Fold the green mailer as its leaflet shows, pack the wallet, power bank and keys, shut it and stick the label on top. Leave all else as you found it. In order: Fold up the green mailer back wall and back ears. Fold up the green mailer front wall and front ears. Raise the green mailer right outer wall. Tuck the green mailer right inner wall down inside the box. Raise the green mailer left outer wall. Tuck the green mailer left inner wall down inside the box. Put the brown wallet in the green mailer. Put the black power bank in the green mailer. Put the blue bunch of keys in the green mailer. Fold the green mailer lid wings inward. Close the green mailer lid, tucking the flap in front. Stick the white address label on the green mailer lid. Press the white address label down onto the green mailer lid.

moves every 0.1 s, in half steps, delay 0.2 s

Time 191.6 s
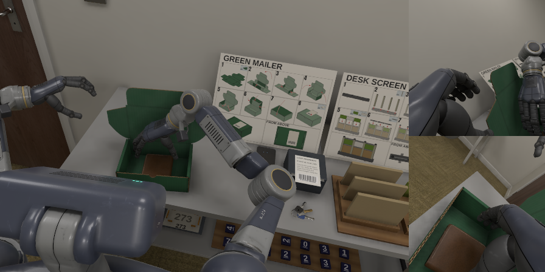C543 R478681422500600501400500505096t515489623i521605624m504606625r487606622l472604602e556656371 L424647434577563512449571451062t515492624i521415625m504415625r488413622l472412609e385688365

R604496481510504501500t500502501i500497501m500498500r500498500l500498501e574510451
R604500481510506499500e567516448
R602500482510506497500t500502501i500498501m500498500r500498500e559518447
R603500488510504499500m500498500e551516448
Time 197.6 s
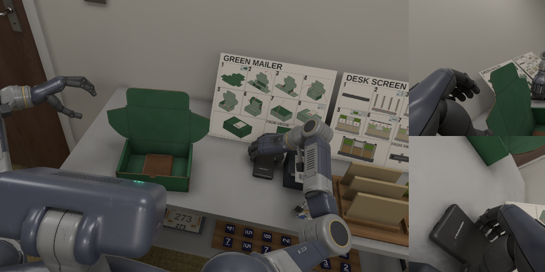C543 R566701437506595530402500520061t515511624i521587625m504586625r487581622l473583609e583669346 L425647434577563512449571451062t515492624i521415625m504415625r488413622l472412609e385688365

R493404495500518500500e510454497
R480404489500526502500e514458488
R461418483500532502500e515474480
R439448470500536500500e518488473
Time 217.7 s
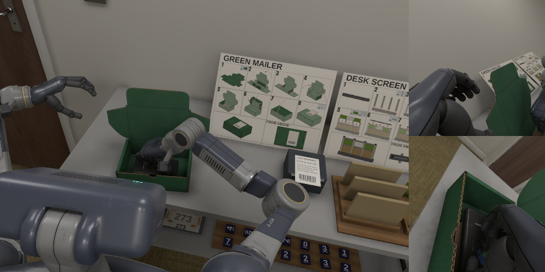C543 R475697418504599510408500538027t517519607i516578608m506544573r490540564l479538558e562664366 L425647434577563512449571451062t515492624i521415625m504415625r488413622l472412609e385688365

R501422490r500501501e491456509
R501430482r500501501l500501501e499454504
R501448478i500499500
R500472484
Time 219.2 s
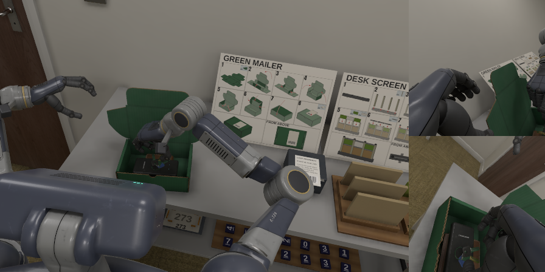C543 R474677415504599510408499538042t517510618i516588621m505547596r490538581l480536567e561653368 L425647434577563512449571451062t515492624i521415625m504415625r488413622l472412609e385688365

Rt500496500m500518500r500525501l497539498
R502498498t500498499i501500500r500511498l500515494
Rt499501501i500498501m500501500r500502499l500504498
R518492498501500504500t500501500i500499500m500500499r500502499l500503498 L504498499
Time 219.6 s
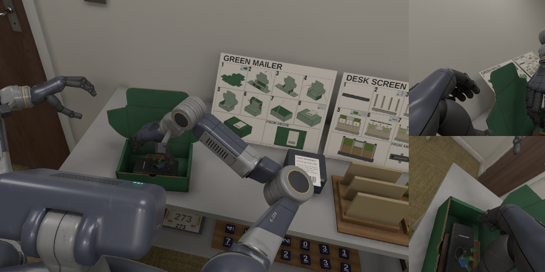C543 R474677415504599510408500538096t516489623i521606624m504602626r488602622l472599605e561653368 L425647434577563512449571451062t515492624i521415625m504415625r488413622l472412609e385688365

R542484496500502512500t500503501i500499500m500499500l499500500 L506498503
R570478494501504520500i500499501m500498500r500498500l500499500 L511498505
R590472494500506526500t500503501i500498501m500499500r500499500l500499501e563542447 L515498506
R598468494500506528500t500505501i500496501m500499500r500496500e564546437 L515498508
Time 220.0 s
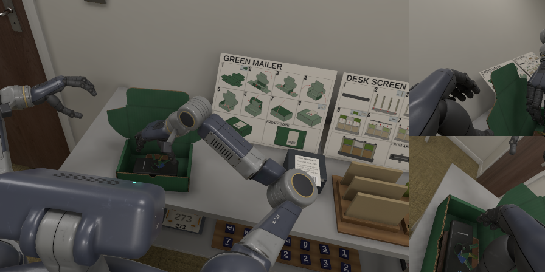C543 R478676415500600510408496539096t515490623i521604625m504605625r488605622l472601604e565655365 L425647434577563512449571451062t515492624i521415625m504415625r488413622l472412609e386688365

R600468494500506530500t500515503i500491502m500497501r500494500l500499501e554548436 L515500508
R594468497500506530500t500504500i500497500m500495500e539548444 L516500510
R585468504500506530500t500501499i500498499r500496500l500498501e524542456 L516500512
R572468512500506530500t500498499i500500499m500496500r500497500l500498501e512534470 L518498514
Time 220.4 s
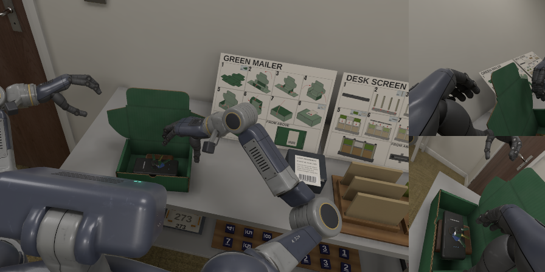C543 R498669414479597511413477543090t515496625i521599626m504603625r488601622l472600605e579665352 L428647436577563512449571451062t515492624i521415625m504415625r488413622l472412609e387687366

R559468520500506530500t500499500m500499500r500497500l500498501e504526483 L518498514500500500500
R545466530500506528500t500509501i500496501m500496500r500496500l500497501 L520498513
R530466538500506528500t500503500i500496500r500496500l500497501 L522498511
R517466546500506530500m500495500r500495500l500497501 L523498509
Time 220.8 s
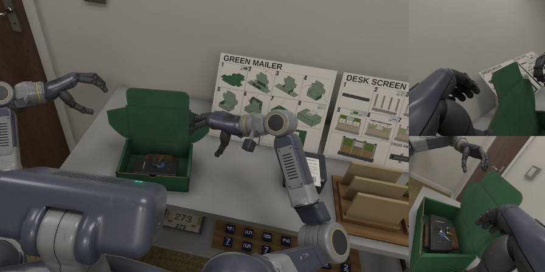C543 R515661418455588513424455547084t515498625i521596626m504598625r488595621l473596607e582674345 L433647440577563512449571451062t515492624i521415625m504415625r488413622l472412609e389685368

R505466554500508530500t500500499i500498499m500495500l500497501 L523500509500500498500
R500466559500508530500i500497500m500495500r499496500l500496502 L525500505
R498466557500506530500t500503500i500496500m500495500r499496500 L526500500
R479470549500506526500t499504500i500495500m500495500l500497501e472500530 L526498498
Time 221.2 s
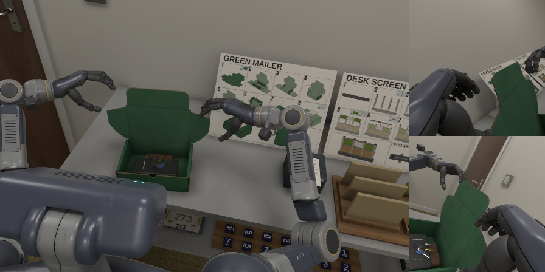C543 R517654427439578515437441550076t515502625i521592626m504593625r488590621l473592608e579676348 L437647442577563512449571451062t515492624i521415625m504415625r488413622l472412609e391685369

R451476539501506520500i500496500m500496500r500498500e472502528 L526498496
R431486524504504512500t500503500e471508524 L538498495504500499500
R420494509509502505500t500505500i500497500m500498500e472512520 L562498493508500501500
R435498499518500499500t501515499i500492499m500495499e477518511 L559498492516500500500
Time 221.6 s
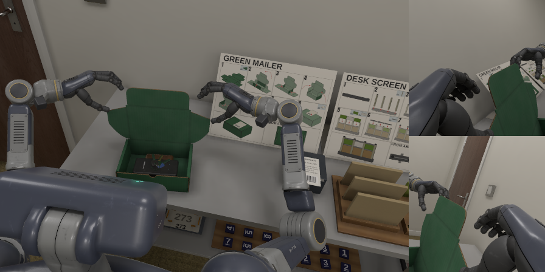C543 R512647439426565517452430553066t515506625i521587625m504587625r487587621l473588609e573676355 L443647443577563512449571451062t515492624i521415625m504415625r488413622l472412609e394686370

R469500494530500498500t500503500i500498500m500499500e482528502 L531500494528500498500
R491498493536500499500t500497500i500502500m500501500e487532496 L509500493536502499500
R497498490536498497500 L501498490536504501500
R498498486535494493500t499495500 L498498486537506503500
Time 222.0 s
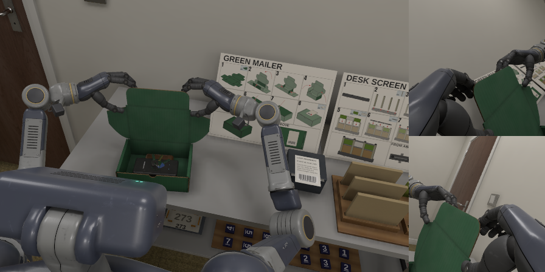C543 R499647440425561526453423543051t516516624i521581625m504583625r487586621l473588609e568680357 L453647442577561519449577461062t515492624i521415625m504415625r488413622l472412609e399690369

R500500486537492491500t499496500i500501500 L498498484537508505500
R500502486535492491500 L498500484537508505500
R500504486535490493500t497497499 L498502484535510503500
R500506484535490493500t496498499 L500506486535510503500t496499500
